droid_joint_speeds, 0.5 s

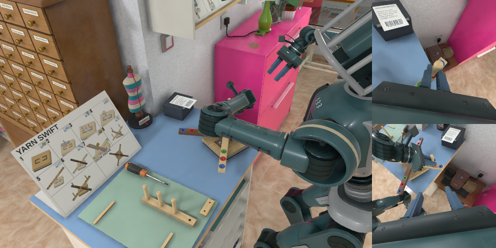R joints 63 85 -49 127 -75 64 -12, 401 -247 238, 38 52 -77, 81 -59 0, 55. L joints 91 11 -108 96 -138 52 78, 527 -93 97, 61 -37 -70, -51 -86 1, 12. Torso joints 359. Base. Camera -50 834 909, 52 -57 -64, -77 -64 -6

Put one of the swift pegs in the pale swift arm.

[0.00, 0.00, 0.00, 0.00, 0.00, 0.00, 0.00, 0.50, 0.00, 0.00, 0.00, 0.00, 0.00, 0.00, 0.00, 0.70, 0.000, 0.000, 0.000, 0.000]
